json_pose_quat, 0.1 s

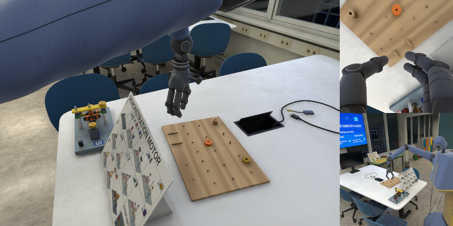R 805 -349 151, -2 0 -100, -100 -2 2, 37, tips 0 -30 177, 15 29 178, -15 29 178. Base. Camera 123 -710 650, 71 42 -56, 51 -86 -1
{"arm": {"position": [0.805, -0.349, 0.151], "rotation": [0.004, 0.715, -0.699, -0.007], "gripper": 0.037, "thumb": [0.000, -0.030, 0.177], "index": [0.015, 0.029, 0.178], "middle": [-0.015, 0.029, 0.178]}, "base": [0.000, 0.000, 0.000]}

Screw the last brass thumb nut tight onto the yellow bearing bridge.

{"arm": {"position": [0.812, -0.403, 0.140], "rotation": [0.007, 0.721, -0.693, -0.004], "thumb": [0.000, -0.031, 0.177]}}
